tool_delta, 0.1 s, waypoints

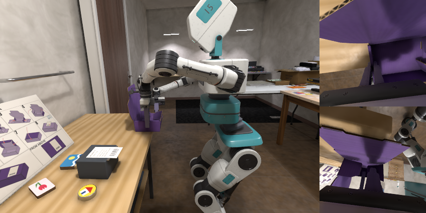R -37 369 1123, 1 44 -90, 100 0 1, 0. L -85 364 916, 0 100 0, 8 0 100, 8. Base. Camera 1206, -1 27 96, 100 4 0

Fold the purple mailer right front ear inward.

R491509520496500498500 L499500508499500500492 B500500500
